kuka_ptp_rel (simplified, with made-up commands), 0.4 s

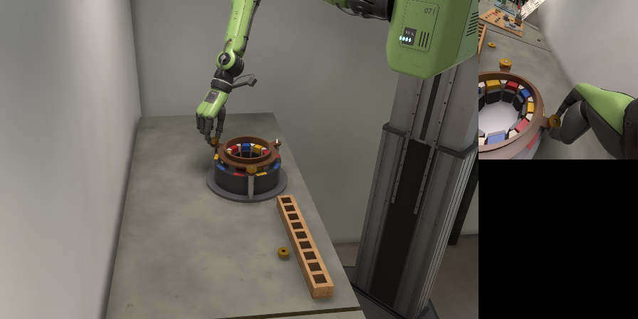R joints -52 101 105 -8 93, 405 -422 114, 0 1 -100, 98 19 0, 11, tips 16 29 124, 16 66 126, 6 45 71, -10 42 63. Torso joints 828. Base. Camera 1169 472 725, -60 -62 -50, -72 69 2

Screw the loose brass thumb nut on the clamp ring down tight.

PTP_REL {A1 -0.08, A2 0.06, A3 -0.21, A4 0.24, A5 0.09}
GRIP(16.3)
SET_thumb({thumb_x -12.8, thumb_y 0.6, thumb_z -0.1})
SET_index({index_x 11.7, index_y 0.0, index_z -0.1})
